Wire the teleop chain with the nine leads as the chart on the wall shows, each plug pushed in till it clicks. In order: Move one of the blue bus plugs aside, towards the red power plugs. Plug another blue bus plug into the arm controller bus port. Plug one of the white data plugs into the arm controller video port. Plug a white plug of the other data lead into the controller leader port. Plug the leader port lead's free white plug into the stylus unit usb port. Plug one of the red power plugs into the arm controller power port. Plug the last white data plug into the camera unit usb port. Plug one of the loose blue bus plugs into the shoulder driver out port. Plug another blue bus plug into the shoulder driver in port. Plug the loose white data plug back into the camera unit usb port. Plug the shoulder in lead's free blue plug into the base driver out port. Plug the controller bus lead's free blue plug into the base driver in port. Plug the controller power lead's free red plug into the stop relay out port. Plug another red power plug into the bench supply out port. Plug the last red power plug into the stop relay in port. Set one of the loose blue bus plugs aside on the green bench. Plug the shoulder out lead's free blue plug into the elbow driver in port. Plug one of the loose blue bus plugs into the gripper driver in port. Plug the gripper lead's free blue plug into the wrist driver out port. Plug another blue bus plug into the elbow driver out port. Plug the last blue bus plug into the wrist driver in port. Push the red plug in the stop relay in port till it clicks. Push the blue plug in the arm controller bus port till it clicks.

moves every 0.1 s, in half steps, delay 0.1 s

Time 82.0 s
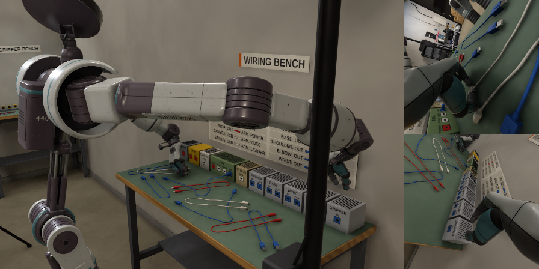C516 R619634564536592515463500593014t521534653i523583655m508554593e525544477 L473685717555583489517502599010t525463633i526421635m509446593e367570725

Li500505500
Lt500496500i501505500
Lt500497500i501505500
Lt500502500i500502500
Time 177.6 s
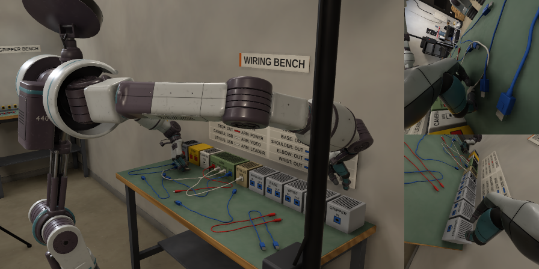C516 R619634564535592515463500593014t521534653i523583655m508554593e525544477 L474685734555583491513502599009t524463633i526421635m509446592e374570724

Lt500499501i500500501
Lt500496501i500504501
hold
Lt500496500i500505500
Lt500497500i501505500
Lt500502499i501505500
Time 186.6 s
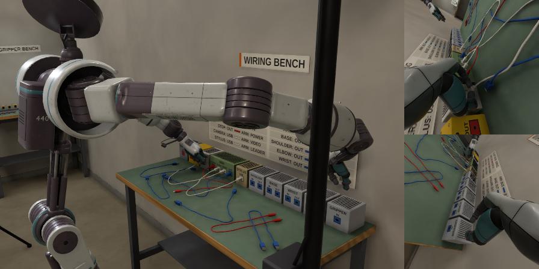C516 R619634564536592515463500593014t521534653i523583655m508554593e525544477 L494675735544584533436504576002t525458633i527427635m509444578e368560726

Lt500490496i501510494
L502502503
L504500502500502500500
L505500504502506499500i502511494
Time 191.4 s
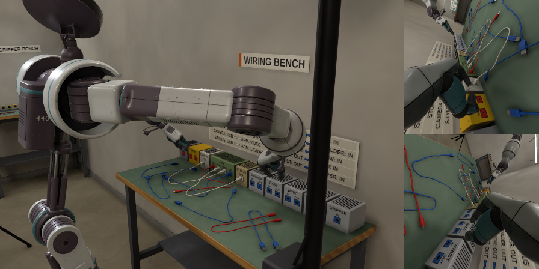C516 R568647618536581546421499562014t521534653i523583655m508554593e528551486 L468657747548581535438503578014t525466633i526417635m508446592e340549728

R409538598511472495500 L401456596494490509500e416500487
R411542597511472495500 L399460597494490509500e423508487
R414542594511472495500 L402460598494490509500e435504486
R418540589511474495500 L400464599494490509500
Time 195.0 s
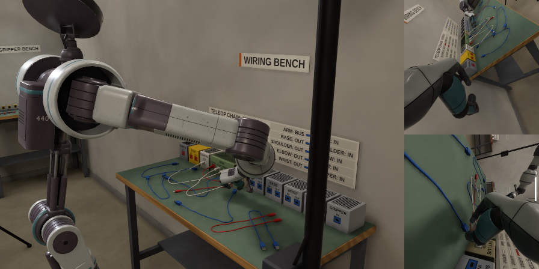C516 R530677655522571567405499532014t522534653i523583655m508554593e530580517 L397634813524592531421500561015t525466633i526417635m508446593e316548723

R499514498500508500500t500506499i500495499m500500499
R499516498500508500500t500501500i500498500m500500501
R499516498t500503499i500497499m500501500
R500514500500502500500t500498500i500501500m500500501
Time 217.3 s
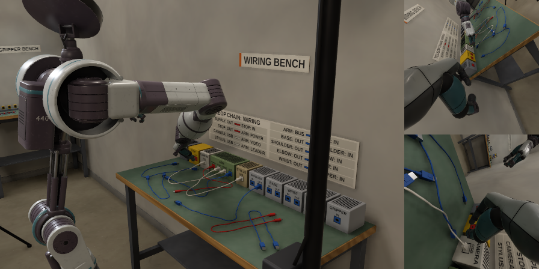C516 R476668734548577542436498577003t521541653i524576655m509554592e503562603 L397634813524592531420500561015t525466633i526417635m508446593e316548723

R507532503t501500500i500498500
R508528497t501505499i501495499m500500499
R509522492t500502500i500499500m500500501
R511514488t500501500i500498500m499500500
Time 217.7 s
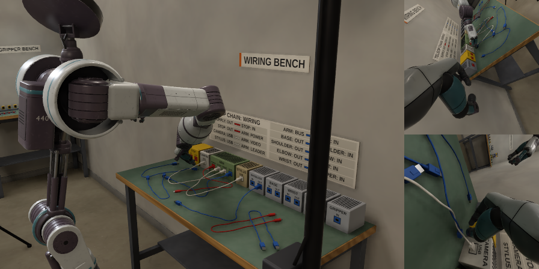C516 R478674735548577542436498577000t522544653i524571655m509554592e502568603 L397634813524592531420500561015t525466633i526417635m508446593e316547723

R513508487t500504499i501495499m500500498
R513504487t499500500i500499500m500500501
R512502485t499499501i499502501m500500501
R510500486i499504501
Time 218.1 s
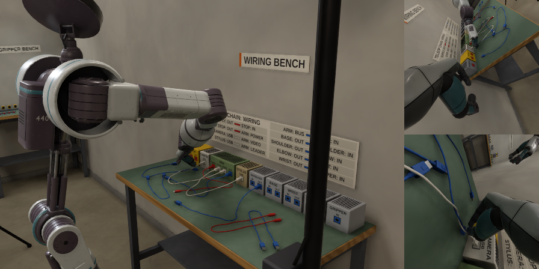C516 R480676732548577543436498577000t522547652i525569655m509554592e504570600 L397634813524592531421500561015t525466633i526417635m508446593e316547723

R511500488t500497501
R509500492
R504500495t500496501
hold
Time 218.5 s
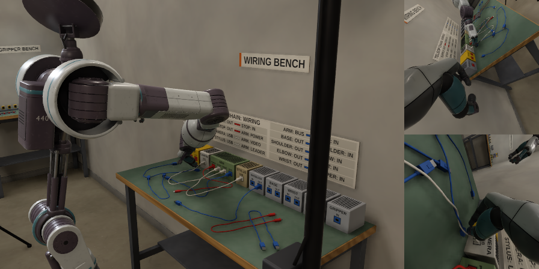C516 R482676730548577543436498577000t521547653i524572655m508554593e506570598 L397634813524592531421500561015t525466633i526417635m508446593e316547723

Rt500495501
Rt501495501
hold
R500502500t501495501
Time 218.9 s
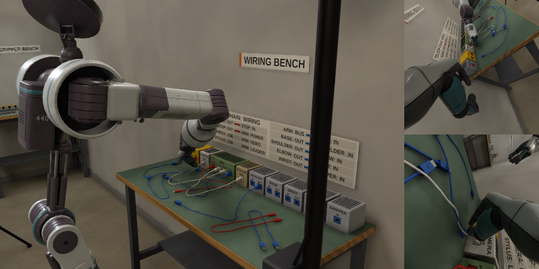C516 R482676730548577543436498577000t521546653i524572655m508554593e506570598 L397634813524592531421500561015t525466633i526417635m508446593e316547723

R500508500
R502514499
R502516499
hold
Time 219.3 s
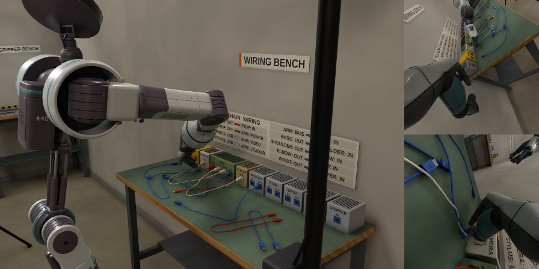C516 R482678730548576543436498577000t520544653i524572655m508554593e506571598 L397634813524592531421500561015t525466633i526417635m508446593e316547723

R500504500
R502500499498500501500t503497501
R502502499
hold
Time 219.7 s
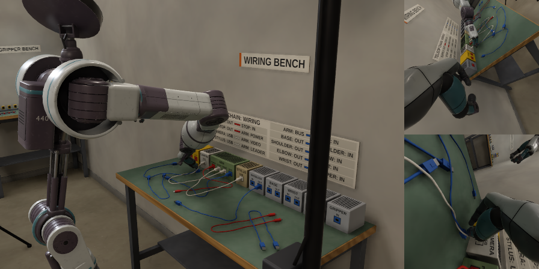C516 R482678730548577542436498576000t521544653i524572655m508554593e505572598 L397634813524592531421500561015t525466633i526417635m508446593e316547723

R499504498
Rt503497501
hold
Rt503498501
R502502499500502500500
R502496499t504498501
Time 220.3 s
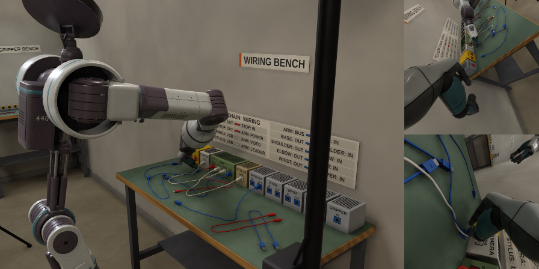C516 R482678730548577542436499576000t520544653i524572655m508554593e505571599 L397634813524592531421500561015t525466633i526417635m508446593e316547723

R502490499
R502486496
R504488495t501498500
R506494491
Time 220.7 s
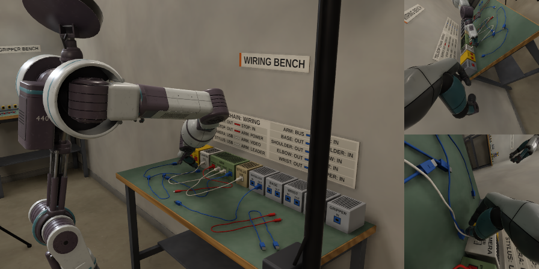C516 R482676730549577542436499577000t524544654i524572655m508554593e506570598 L397634813524592531421500561015t525466633i526417635m508446593e316547723

R507500488t499498500
R505504489t498497501
R503504493t498496501
R501502494
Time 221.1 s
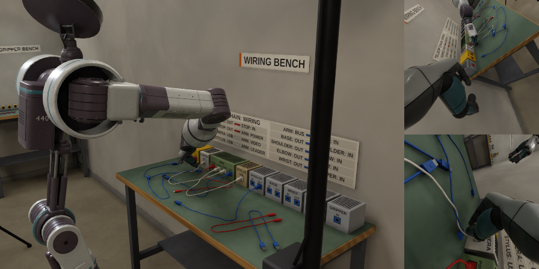C516 R483676728549577542436499577000t523546653i524572655m508554593e507570597 L397634813524592531421500561015t525466633i526417635m508446593e316547723

Rt499495501
hold
Rt499494501
R502502499500500500500
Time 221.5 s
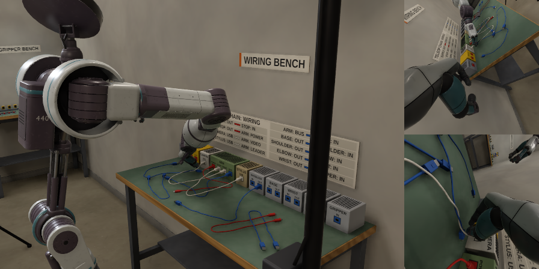C516 R483676728549577542436499577000t521546653i524572655m508554593e507570596 L397634813524592531420500561015t525466633i526417635m508446593e316547723

R502508499t500494501
R502514499
R501516497
R502512499500498500500
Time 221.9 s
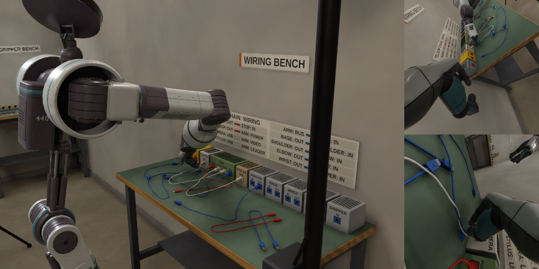C516 R483677728548577542436499577000t521544653i524572655m508554593e507571596 L397634813524592531421500561015t525466633i526417635m508446593e316547723

hold
R502502499
Rt502496502
R502502499
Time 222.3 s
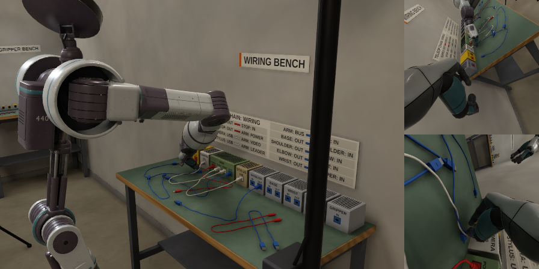C516 R483679728548577542435499576000t520544653i524572655m508554593e507572596 L397634813524592531421500561015t525466633i526417635m508446593e316547723

Rt502497501
Rt502497501
hold
Rt503497501
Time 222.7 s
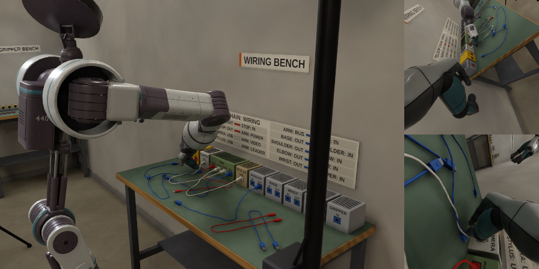C516 R483679728548577542435499576000t520544654i524572655m508554593e507572596 L397634813524592531421500561015t525466633i526417635m508446593e316547723

Rt503497500
hold
Rt502498500i500499500
R496500505t502494501i500503500
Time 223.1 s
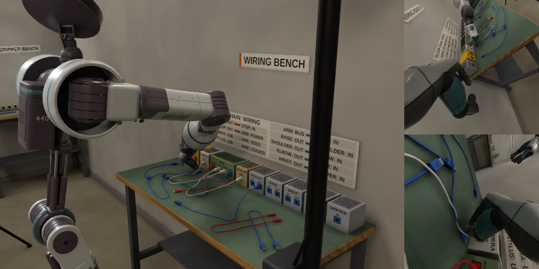C516 R483679728548577542435499576000t522545653i524572655m508554593e507572596 L397634813524592531421500561015t525466633i526417635m508446593e316547723

R490496514t502489501i500506500
R484490523t502485500i499510499
R484486526t501483499i499511499
R484478523t499483499i498511500
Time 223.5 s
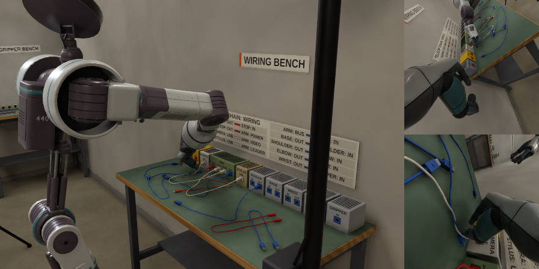C516 R482678730548577542435499576010t524536654i524577655m508554593e505571599 L397634813524592531421500561015t525466633i526417635m508446593e316547723

R486468519t498483498i498511500
R490462514494502499500t497483498i498511500
R496462508486504497500t496484499i499511500e478424539
R501466502478506496500e461404553
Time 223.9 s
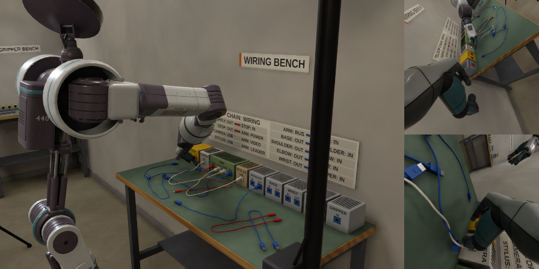C516 R479673734548577541436500576036t524516652i522591655m508554593e503565603 L397634813524592531420500561015t525466633i526417635m508446593e316547723

R501474494471508493500t496492500i500504500e441392566
R504476495470508491500t498500500e424390573
R506482494469508490500t499504501e421412565
R508484494469508490500t500508501e439450546
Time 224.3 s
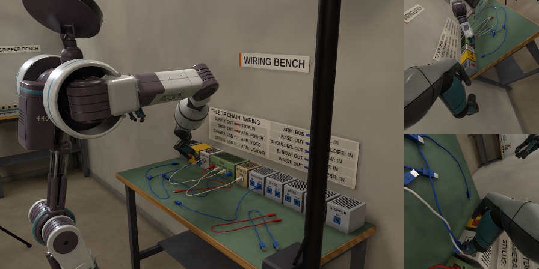C516 R479667733554580526439515578051t520505652i521599655m508554593e493546614 L397634813524592531421500561015t525466633i526417635m508446593e316547723

R506484494469506490500t501509501e461486529
R504490492469504490500t501507501e480514516
R504492492473504492500e491526511
R504492495480502492500t501502500e494524506
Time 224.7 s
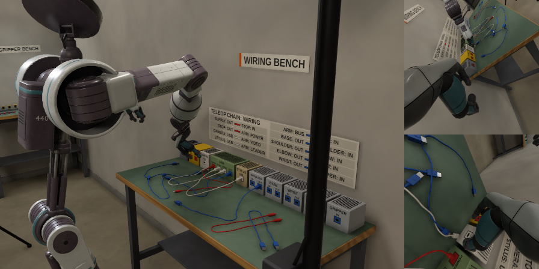C516 R481664731560579507444536575041t521515653i521599655m508554593e484541621 L397634813524592531421500561015t525466633i526417635m508446593e316547723

R501494497488502493500e496516505
hold
hold
R501500502500500500500
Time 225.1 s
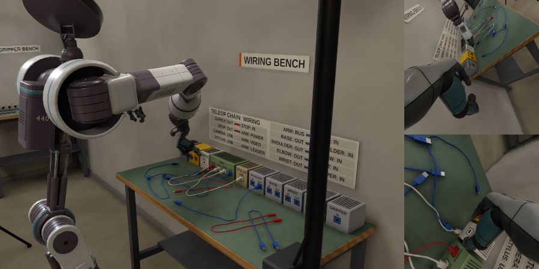C516 R482663730564577499447545571039t522517653i521599655m508554593e484545622 L397634813524592531420500561015t525466633i526417635m508446593e316548723

hold
hold
R505506482499506498500e510498493
R509510463499512496500e520500484
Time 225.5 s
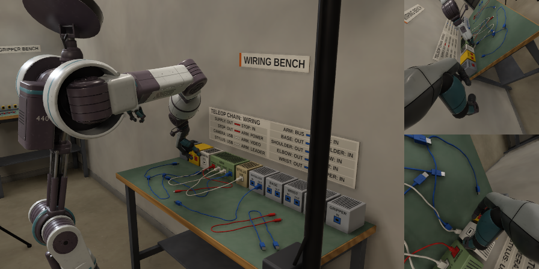C516 R482663730564577499447545571039t522517653i521599655m508554593e484545622 L397634813524592531421500561015t525466633i526417635m508446593e316548723

R512514451500516493500e530506477
R516512448499518491500e531512474
R516516448497518492500e532520476
R517516454498516494500e531526474
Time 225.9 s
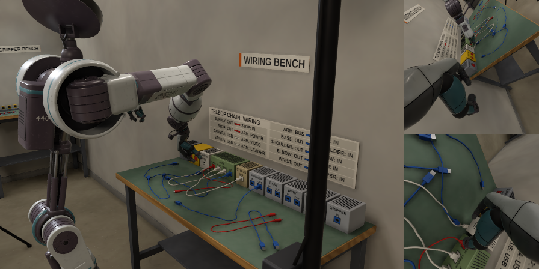C516 R484665721566574492456548576039t522517653i521599655m508554593e489546618 L397634813524592531421500561015t525466633i526417635m508446593e316548723

R515518465499512496500e530534473
R514520474499508498500e526542475
R515522480499506498500e521540478
R513520484499504498500e515532483
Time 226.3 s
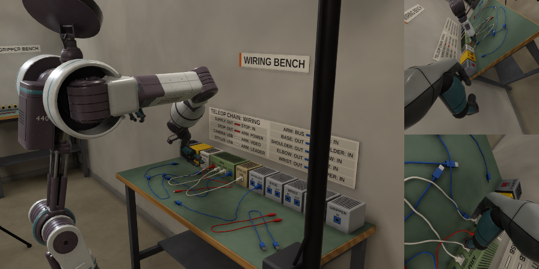C516 R488669713567572485464549579039t522517653i521599655m508554593e495553612 L397634813524592531421500561015t525466633i526417635m508446593e316547723

R509510492e508518490
R502504496e502506496
hold
hold
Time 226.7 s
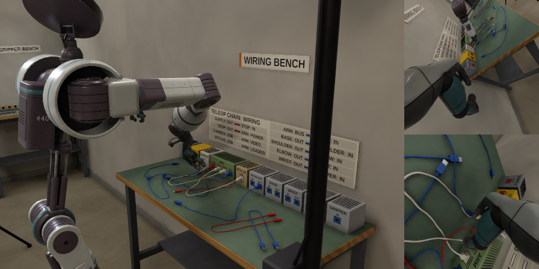C516 R490671711568572484466550580039t522517653i521599655m508554593e497557610 L397634813524592531421500561015t525466633i526417635m508446593e316547723

hold
R499506503
R499512503
R498516501
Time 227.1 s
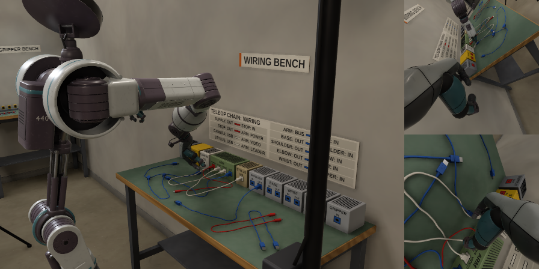C516 R490671711568572484466550580039t522517653i521599655m508554593e497557610 L397634813524592531421500561015t525466633i526417635m508446593e316547723

R500516500
R500510500
R502506499i500502500
R502504499i500504500
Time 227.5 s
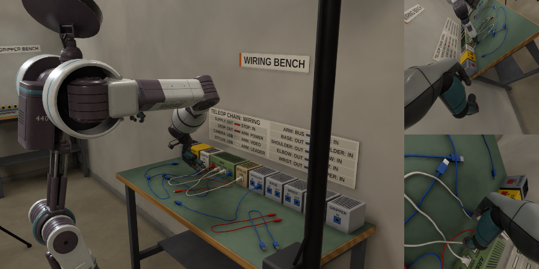C516 R489674711568572484466550580038t522517653i521596654m508554593e496559610 L397634813524592531420500561015t525466633i526417635m508446593e316547723

R502502499
Ri500505500
hold
Ri501505501
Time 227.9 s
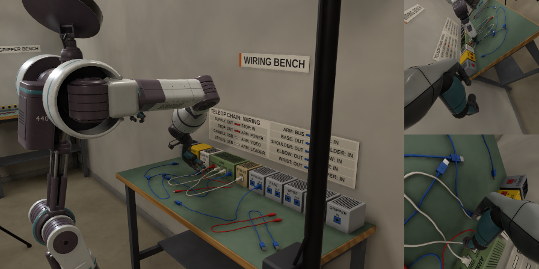C516 R489674711568572484466549580038t522517653i521597654m508554593e497559610 L397634813524592531421500561015t525466633i526417635m508446593e316547723

Ri501505501
R500502500i501506501
R493504507498496501500
R487504516498490501500
R481502522498486501500
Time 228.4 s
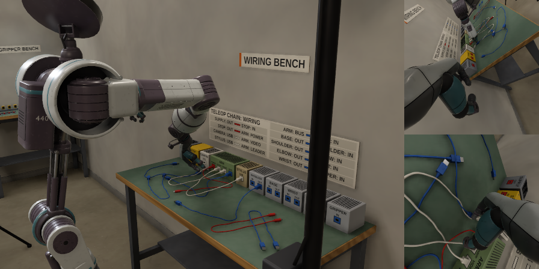C516 R489673712568572485465549579038t522517653i522597655m508554593e497559610 L397634813524592531421500561015t525466633i526417635m508446593e316547723

R480502523499486498500i500507500
R479502522499484498500i500508500
R480500523499484498500i500499500
R480498523500486500500i500496500
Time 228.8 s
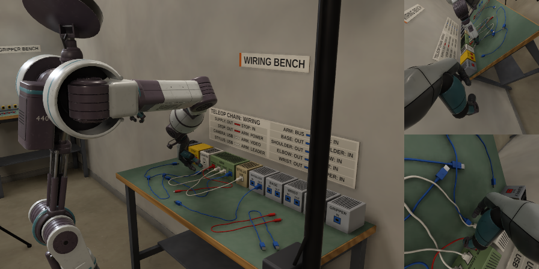C516 R484674717569572492457550575042t522517653i522604655m508554593e494560612 L397634813524592531420500561015t525466633i526417635m508446593e316548723

R479502522498486501500
R480504521498484501500
R481502522500484500500
R480504523500486500500i500499500
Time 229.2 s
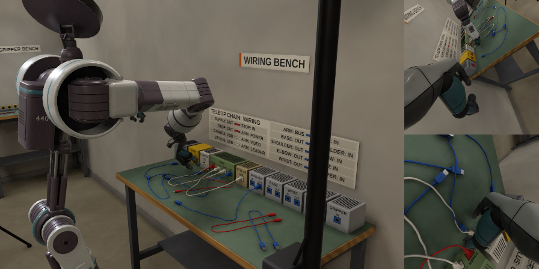C516 R480674722570572499449551570040t522517653i522600655m508554593e491562614 L397634813524592531421500561015t525466633i526417635m508446593e316547723

R480504523500486500500
R483504521500488500500
R487502516500490500500
R491502508500492500500
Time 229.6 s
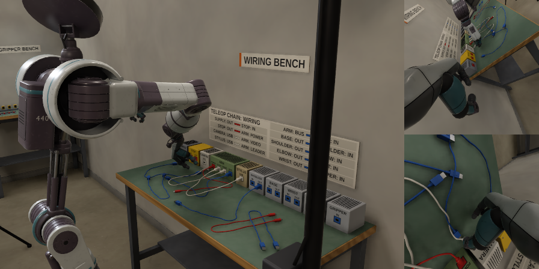C516 R477674726570572505443551565040t522517653i522599655m508554593e489564616 L397634813524592531420500561015t525466633i526417635m508446593e316547723

hold
hold
R502496499505502504500t500501501i500498500
R504490495512504507500t500505500i500495500e533508473
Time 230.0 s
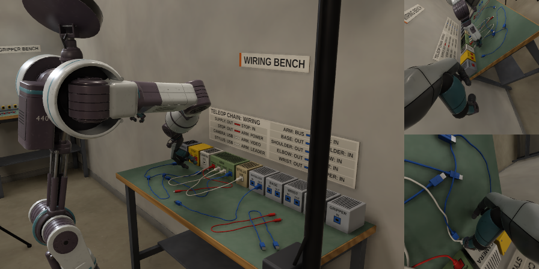C516 R476674727569572507441551563040t522517653i522599655m508554593e488564617 L397634813524592531421500561015t525466633i526417635m508446593e316547723

R510484490518504512500t500508500i500492500e553520450
R514484485522504514500t500511500i501490500e563536433
R520482484526504514500t500511500i501489500e564544423
R518488480529504511500t499510500i500494500e560544421
